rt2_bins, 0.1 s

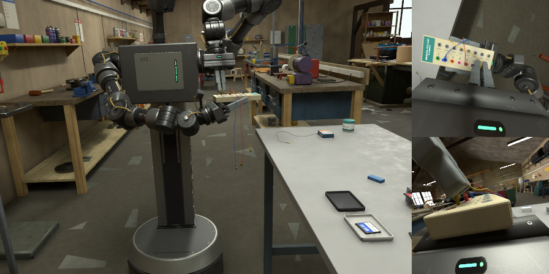R 497 338 231, -16 92 35, 98 17 0, 60. L 498 267 271, 38 7 -92, 18 -98 0, 4. Camera 1648 224 420, -96 -2 -27, 0 100 -4

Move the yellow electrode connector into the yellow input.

0 128 128 129 126 128 128 151 128 128 126 128 128 128 255
